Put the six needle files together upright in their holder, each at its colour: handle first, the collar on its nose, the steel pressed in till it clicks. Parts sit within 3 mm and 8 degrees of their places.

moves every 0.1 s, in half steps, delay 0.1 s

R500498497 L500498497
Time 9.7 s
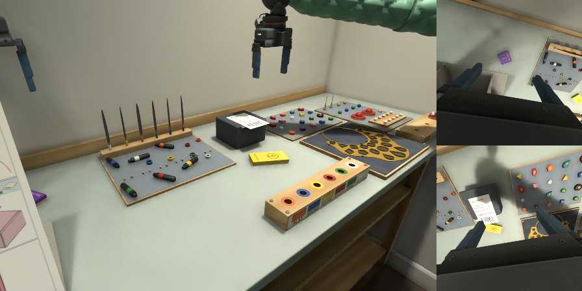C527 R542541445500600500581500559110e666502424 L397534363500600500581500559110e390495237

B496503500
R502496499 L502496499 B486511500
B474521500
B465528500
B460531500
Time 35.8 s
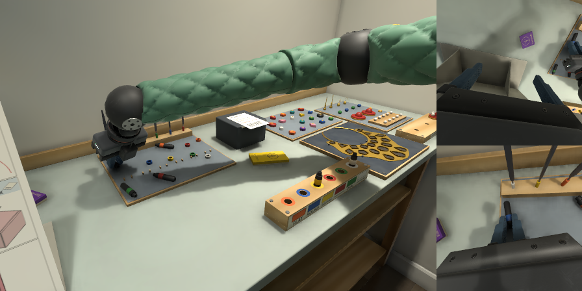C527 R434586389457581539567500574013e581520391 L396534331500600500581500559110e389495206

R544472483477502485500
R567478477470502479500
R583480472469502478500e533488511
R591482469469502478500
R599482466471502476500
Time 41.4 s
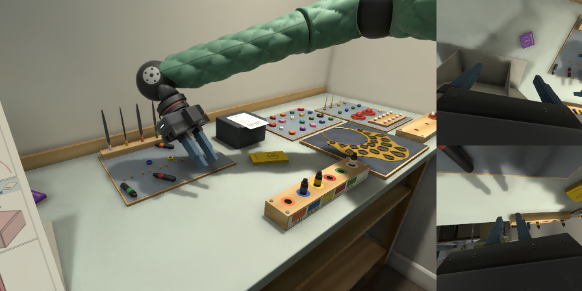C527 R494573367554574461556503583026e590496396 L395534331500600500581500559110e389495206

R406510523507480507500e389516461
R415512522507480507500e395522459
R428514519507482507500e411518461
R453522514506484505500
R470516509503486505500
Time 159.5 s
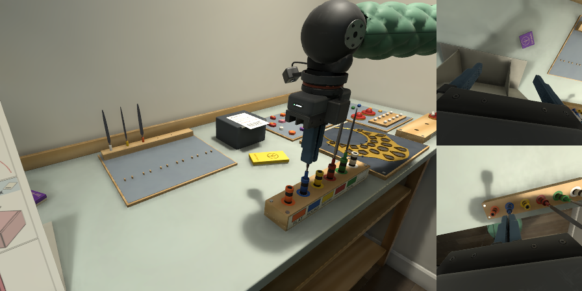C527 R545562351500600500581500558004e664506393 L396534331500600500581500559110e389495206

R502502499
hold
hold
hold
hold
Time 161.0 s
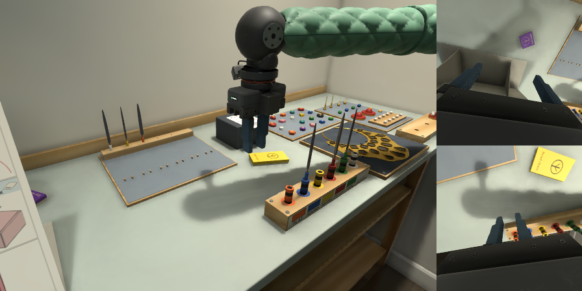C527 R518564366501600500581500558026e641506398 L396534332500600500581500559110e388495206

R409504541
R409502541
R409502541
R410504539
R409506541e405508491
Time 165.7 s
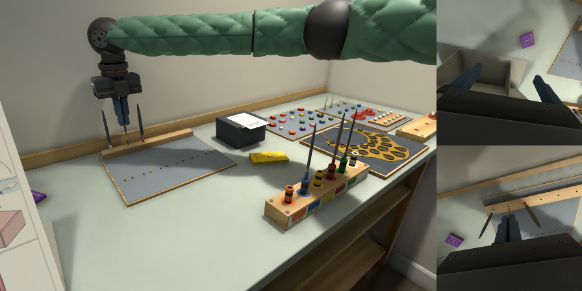C527 R438566409500600500581500558004e563506386 L395534331500600500581500559110e389494206

R579472463e566496527
R590478458e576498527
R596482456e575502525
R596484456e577506521
R596486456e574504518
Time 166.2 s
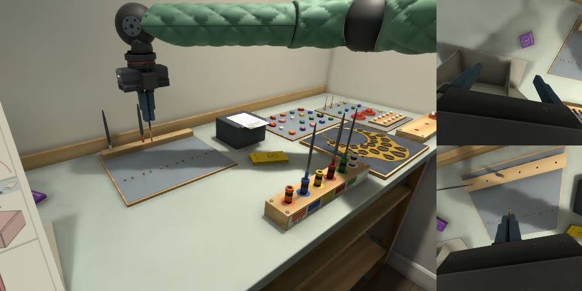C527 R460560398500600501581500558004e585503394 L396534331500600500581500559110e389495206

R595484457
R597488458
R597486458
R597488458
R599490456e577502504
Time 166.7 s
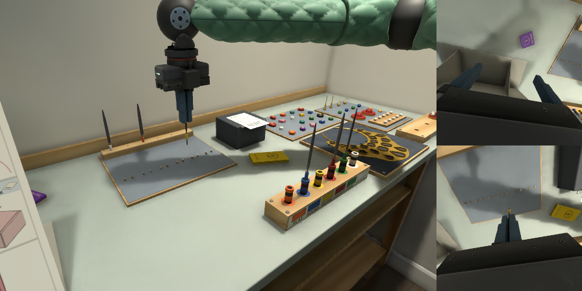C527 R485556387499600501581500558004e609503399 L396534331500600500581500559110e388495205

R600490458e580498502
R597490458e578502499
R597492458e578504496
R596492459e574498494
R597494460
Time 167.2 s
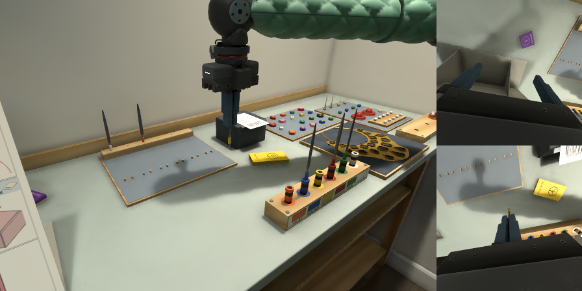C527 R511554376500600500581500558004e633502399 L396534331500600500581500559110e388494205

R599494459
R596492459
R600494458
R597496458
R590498461500500500500e579498476
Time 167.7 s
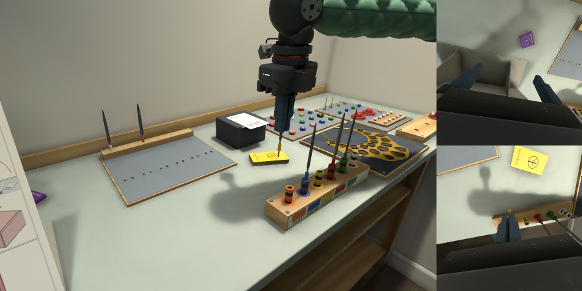C527 R537553365500600500581500558004e657502395 L396534331500600500581500559110e389495206

R580502465
R562504473
R543510481
R525506490
R511502495
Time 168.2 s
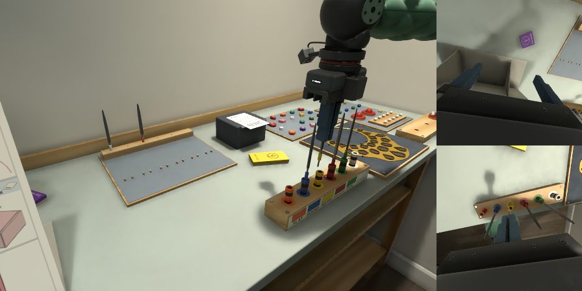C527 R554555358500600500581500558004e676501388 L396534331500600500581500559110e388494206

hold
hold
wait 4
R499498498
hold
hold
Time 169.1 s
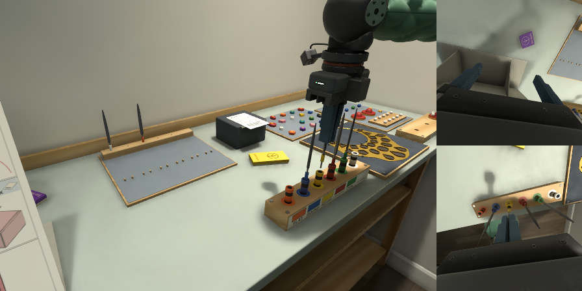C527 R554555358500600500581500558004e677502388 L396534331500600500581500559110e389494206

hold
R503502498
R503506498
R502510499
R502510499
R500514497
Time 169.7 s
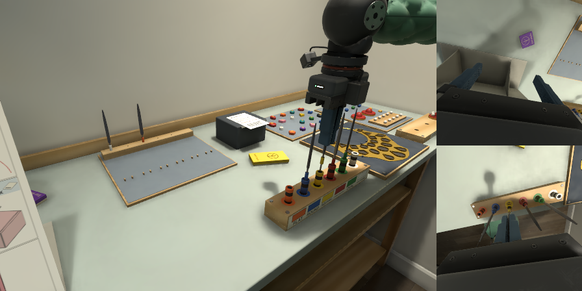C527 R554557358500600500581500558004e677502388 L396534331500600500581500559110e389494206

R500516497
R500518497
R502518499
R502516499
R502518499
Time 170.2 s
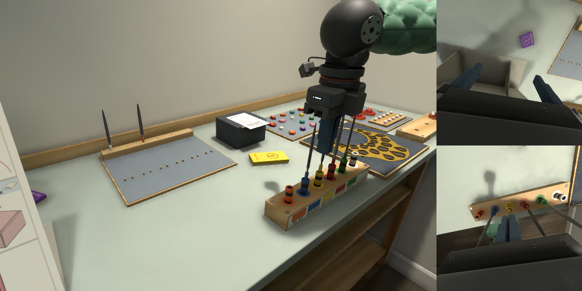C527 R554561358500600500581500558004e677504387 L396534331500600500581500559110e388494206

R502520499
hold
R502510499
hold
hold
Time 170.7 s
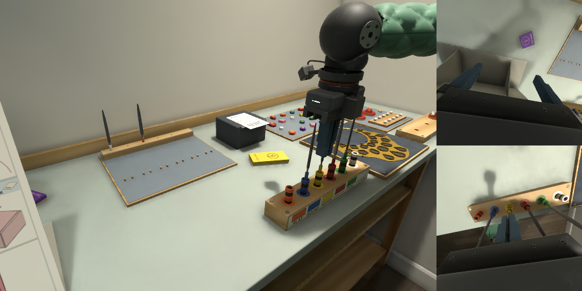C527 R554563358500600501581500558004e677505387 L396534331500600500581500559110e389494206

R502506499
R502502499
R502498499
R503492498
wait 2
R500496497
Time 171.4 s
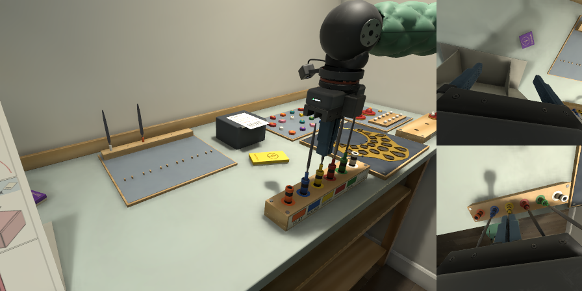C527 R554562358500600500581500558004e677505387 L396534332500600500581500559110e388494206

hold
R502496499499500498500
hold
R502500499
R500504497500500500522
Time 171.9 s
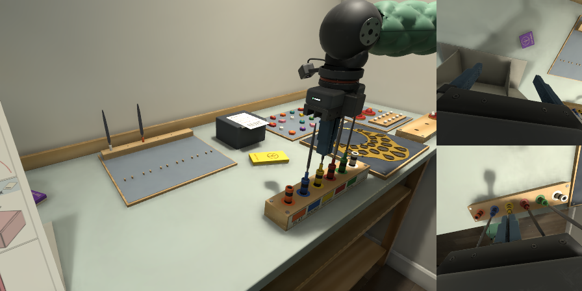C527 R554562358500600500581500558004e677505387 L396534331500600500581500559110e389494206

R500504497
hold
hold
R498498501
R485496513
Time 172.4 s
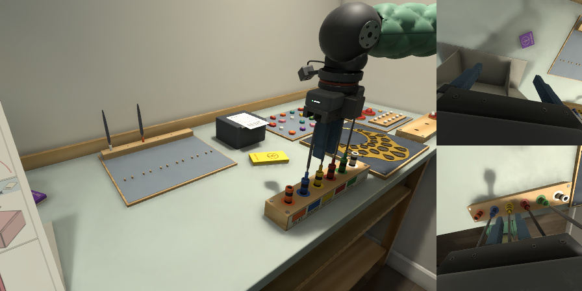C527 R554563358500600500581500558026e677505387 L396534331500600500581500559110e389494206

R465496527
R442496539e441500525
R425498546e422500529
R413498547
R413500543
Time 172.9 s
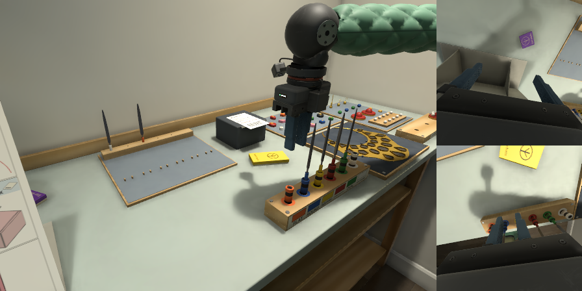C527 R540563367500600500581500558026e666505392 L396534332500600500581500559110e389494206

R409502541
R409502541
R409502541e404506517
R406504540e402504514
R407504539e404506510
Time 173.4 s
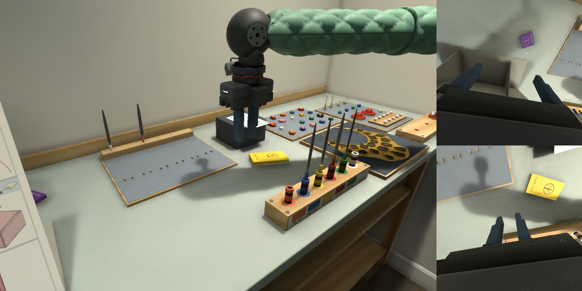C527 R515564379501600500581500558026e642507397 L396534331500600500581500559110e388494206

R406504540e399510506
R409504541e404508502
R409502541
R409502541
R409504541
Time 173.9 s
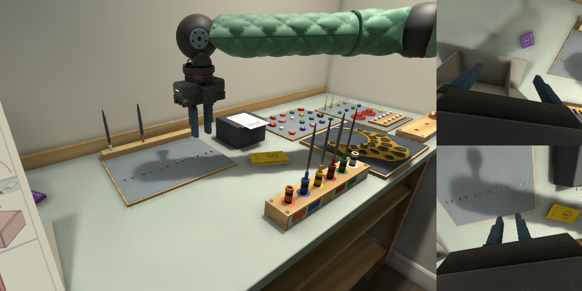C527 R489566390501600499581500558026e618507399 L395534331500600500581500559110e388494205

R409506541
R408506543e392506483
R413506543e397504480
R415504543e399504476
R423504543
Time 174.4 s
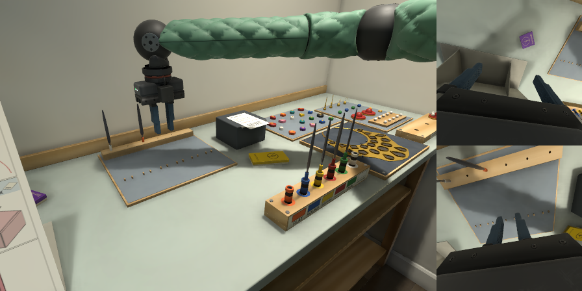C527 R464568402501600499581500558026e593508396 L395534331500600500581500559110e388494205

R436502538
R456502531
R473500524
R489498515
R499498506
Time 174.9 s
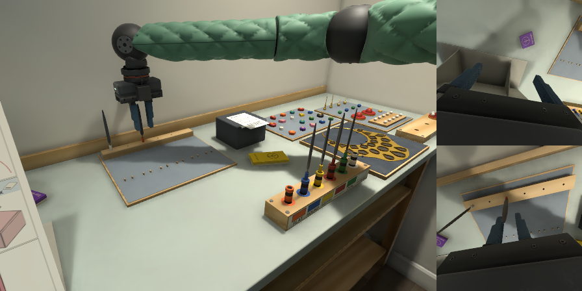C527 R450570410500600500581500558026e576509391 L396534331500600500581500559110e388494205

hold
hold
R494500512
R485504523
R485506523
R490504520
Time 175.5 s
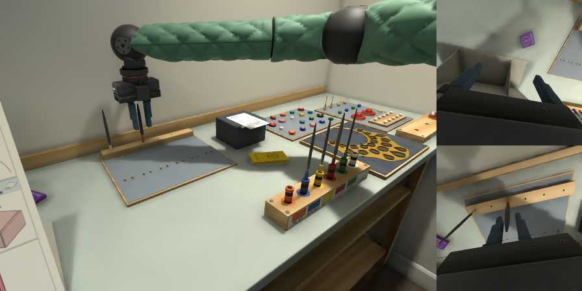C527 R448571413500600500581500558026e573509390 L395534331500600500581500559110e388494205

R497500512
R499498506501500502500
hold
hold
R503498500500500500474
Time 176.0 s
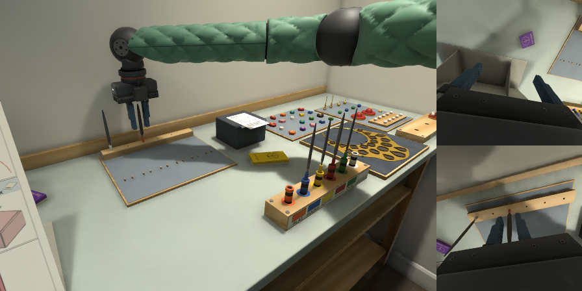C527 R446572416500600500581500558026e571510389 L396534331500600500581500559110e388494205

hold
hold
hold
hold
hold
R503492498
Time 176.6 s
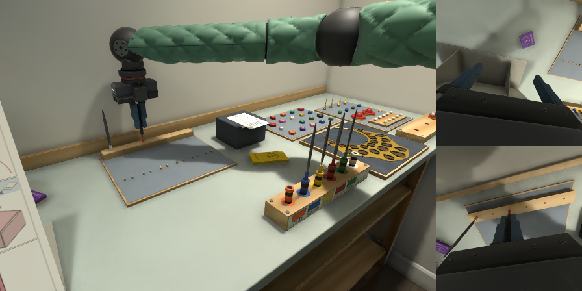C527 R446572416500600500581500558008e571510389 L396534331500600500581500559110e388494205

R503474498e480492492
R505456497e484482494
R520454480e504486502
R543462460e528492512
R564468445
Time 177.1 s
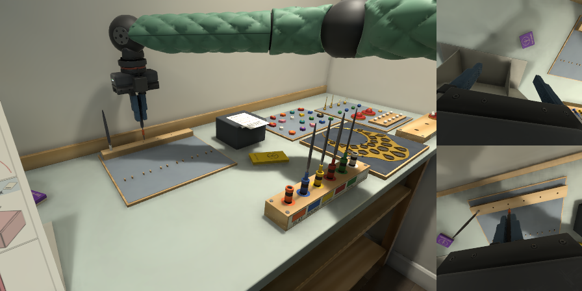C527 R449565413500600501581500558008e573506390 L395534331500600500581500559110e388494205

R580470436
R588474430
R587478433e570502516
R587480433e564500514
R587482433e564502511
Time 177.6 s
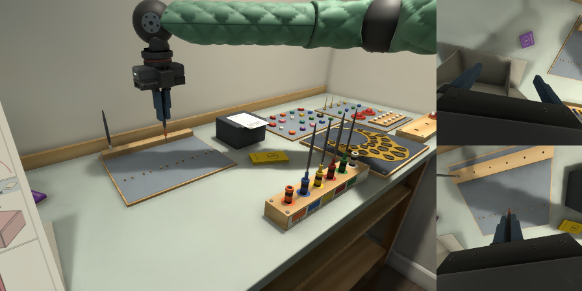C527 R470558396499600501581500558008e595504397 L396534331500600500581500559110e388494205

R590486431e570506509
R592484432e566504507
R591486435e562502505
R592486432
R590486433
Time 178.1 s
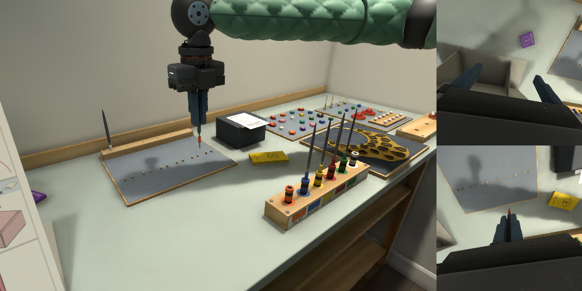C527 R493555378499600501581500558008e617503399 L396534331500600500581500559110e388494205

R590490433
R590492433
R589494432e558500495
R590496431e560496494
R589498432
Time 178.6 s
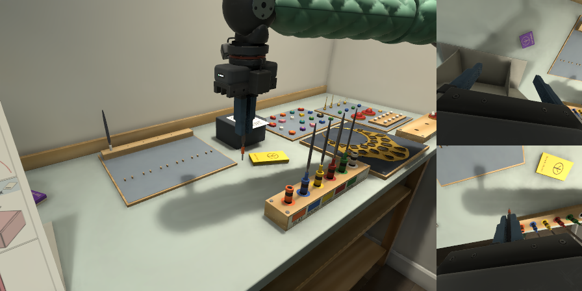C527 R517553360499600501581500558008e636503399 L396534331500600500581500559110e388494205

R580504436
R567506442
R549510455
R532510470
R517506483
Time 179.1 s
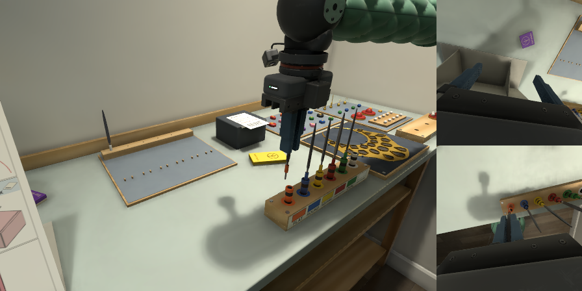C527 R534555345500600500581500558008e649504397 L396534331500600500581500559110e388494206

R507500493
hold
hold
R503502500
R503508500
R502510499
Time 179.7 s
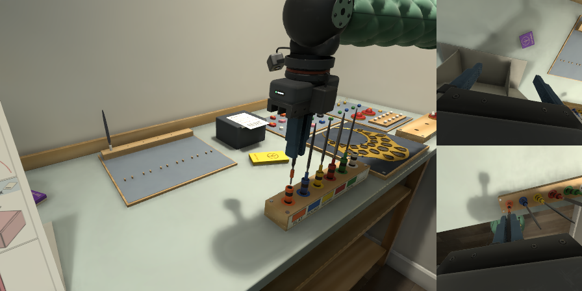C527 R536556344500600500581500558008e650505396 L396534331500600500581500559110e389494206

R502510499
R502514499
R503518498
R503518498
R502518499
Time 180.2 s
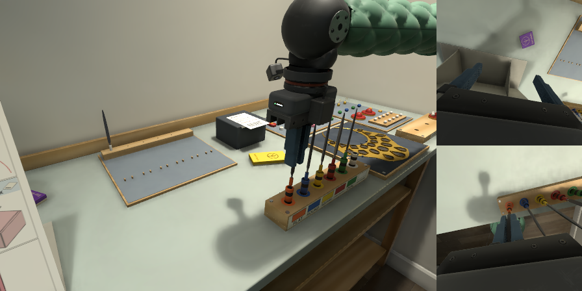C527 R536560344500600500581500558008e650507396 L396534331500600500581500559110e388494206

R502516499e498506501
R502518499
R503518500
hold
hold
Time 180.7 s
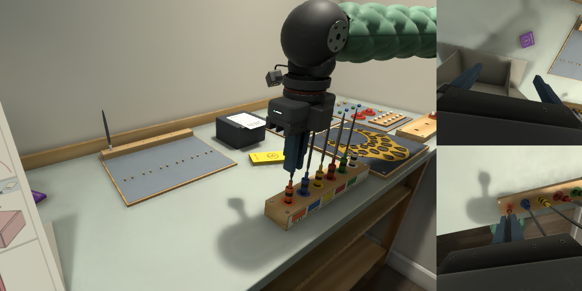C527 R535563344500600500581500558009e650508396 L396534331500600500581500559110e388494206

hold
R503506498
R503504498
R502498499
R502492499
hold
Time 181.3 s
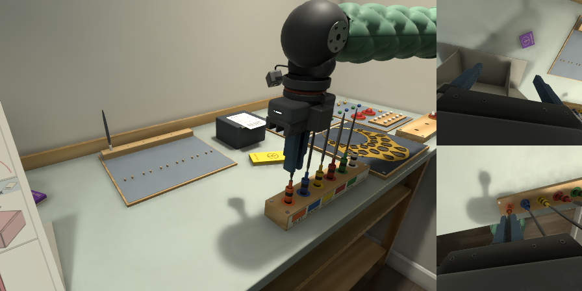C527 R535563344500600500581500558008e650508396 L396534331500600500581500559110e389494206

R503492498
hold
hold
hold
R502502499
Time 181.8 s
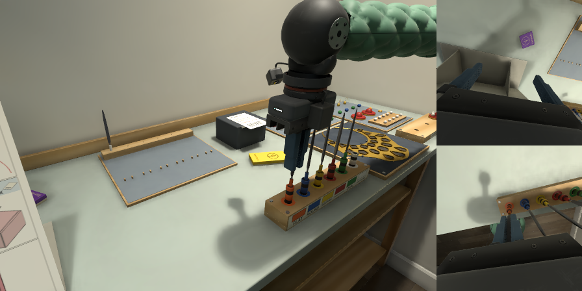C527 R536562344500600500581500558008e650507396 L396534331500600500581500559110e388494206

R502506499500500500518
hold
hold
hold
R500498503
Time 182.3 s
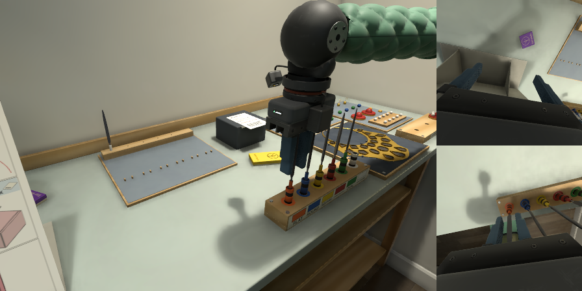C527 R535563344500600500581500558026e650508396 L396534331500600500581500559110e388494206

R486496515
R467496529
R443496541
R427498545e437502511
R417500545e424498510
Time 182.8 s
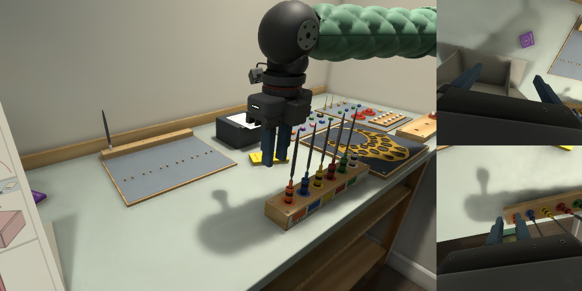C527 R526562351500600500581500558026e645508397 L396534331500600500581500559110e388494206

R411502544
R410502542
R411502541
R409502541
R409504541e412508497
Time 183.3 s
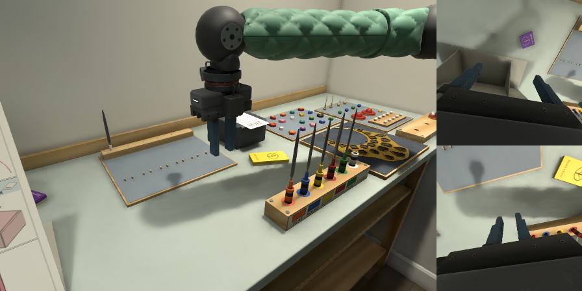C527 R501564363500600500581500558026e625508399 L396534331500600500581500559110e388494206

R409504541e410502495
R406504540
R407506539
R407502542
R409504541
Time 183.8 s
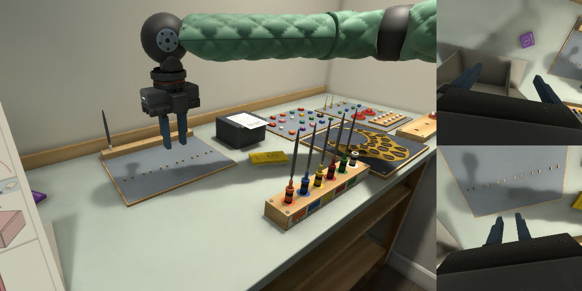C527 R476566375501600500581500558026e602509397 L395534331500600500581500559110e388494206

R409504541e403502478
R410506539
R410504542
R413506543
R414506544e401506460
